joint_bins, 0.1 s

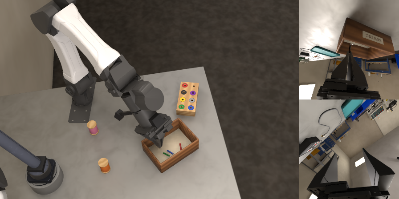R joints -57 -60 167 10 18 2, 270 -327 127, 95 27 -14, -18 87 46, 75. L joints 38 -5 127 21 89 -3, 333 83 68, 46 -38 -80, 65 76 2, 4. Camera 417 -472 1009, -10 60 -79, 100 5 -8

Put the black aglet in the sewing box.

128 128 128 128 128 128 255 127 134 125 130 123 120 0
